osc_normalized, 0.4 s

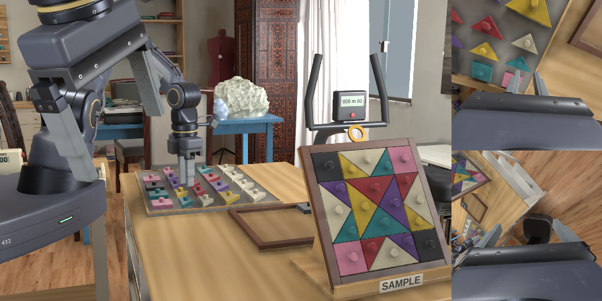R 602 -236 1125, 0 39 -92, 4 -92 -39, 110. L 234 421 881, 0 1 -100, 86 -50 0, 28. Base. Camera 919 -591 1197, -48 86 -19, 87 49 -1

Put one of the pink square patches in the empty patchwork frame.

[0.000, -0.002, -0.001, 0.000, 0.000, 0.000, -1.00, -0.357, -0.146, -0.102, -0.007, 0.001, 0.014, 0.49, 0.000, 0.000, 0.000]
